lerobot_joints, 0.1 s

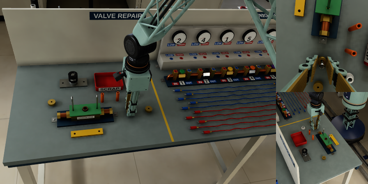R joints -27 48 106 0 26 -63, 706 344 27, 0 0 -100, 100 0 0, 28. Torso joints 157. Camera 5 567 876, 66 -23 -71, -21 -97 12
{"j1.pos": -26.9, "j2.pos": 47.8, "j3.pos": 106.1, "j4.pos": 0.4, "j5.pos": 26.1, "j6.pos": -63.2, "grip.pos": 16, "t1.pos": 157.0}

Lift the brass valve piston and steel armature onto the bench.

{"j1.pos": -27.0, "j2.pos": 47.9, "j3.pos": 106.3, "j4.pos": 0.0, "j5.pos": 25.7, "j6.pos": -62.8, "grip.pos": 0, "t1.pos": 157.2}
